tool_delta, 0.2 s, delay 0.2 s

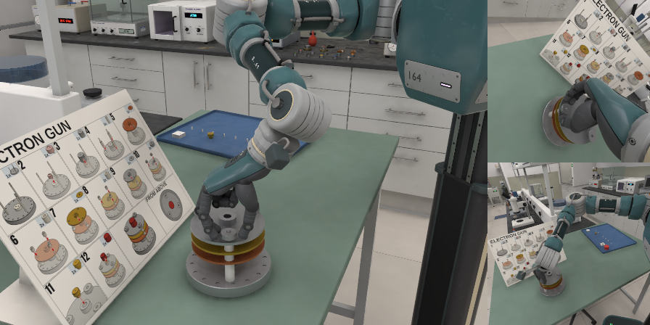R -28 403 634, 1 100 -1, -98 1 18, 30, tips 15 24 124, 24 69 126, 6 69 125, -10 40 66, -22 39 60. Base. Camera 523, 0 41 91, 100 1 0

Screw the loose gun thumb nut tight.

R500500499501500399500t500500500i500500500m500500500r500500500l500500500
